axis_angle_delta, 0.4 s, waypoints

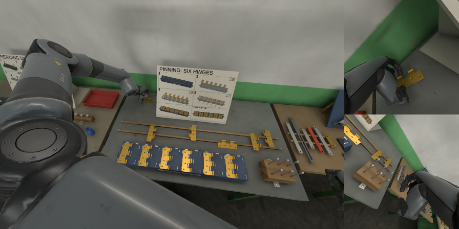R 401 -428 178, 6 -33 -94, 98 17 0, 6, tips 17 30 108, 25 62 109, 6 44 75, -13 41 66. L 586 471 17, 0 5 -100, -98 -22 -1, 17, tips 18 -23 107, 26 -69 109, 6 -44 74, -13 -40 66. Base. Head 26 54. Camera 116 32 675, 53 26 -81, 44 -90 0

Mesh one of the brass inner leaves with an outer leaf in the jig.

right position: 0.0 0.0 0.0; gripper: 0.6; thumb: 0.0 0.0 0.0; index: 0.1 0.0 0.0; middle: 0.0 0.0 0.0; ring: 0.0 0.0 0.0
left position: 0.2 -0.6 -1.7; rotation: 0.29 -0.22 -0.93 0.3; gripper: 1.7; thumb: 0.0 0.1 0.0; index: 0.0 0.0 0.0; middle: 0.0 0.0 0.0; ring: 0.0 0.0 -0.1
base: 0.0 0.0 0.0
